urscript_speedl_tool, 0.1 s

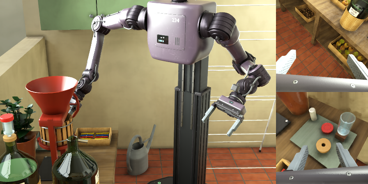R -421 823 1796, -57 69 -46, -63 0 78, 59. L 303 643 1312, -63 62 -47, -68 -15 72, 110. Base. Camera 940, 0 35 94, 100 1 0

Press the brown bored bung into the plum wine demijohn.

speedl(in_tool([-0.013, 0.006, 0.108, 0.00, 0.00, 0.00]), a=5) # right
rq_move(118) # right
speedl(in_tool([0.000, 0.000, 0.000, 0.00, 0.00, 0.00]), a=5) # left
rq_move(0) # left
set_base([0.000, 0.000, 0.00])
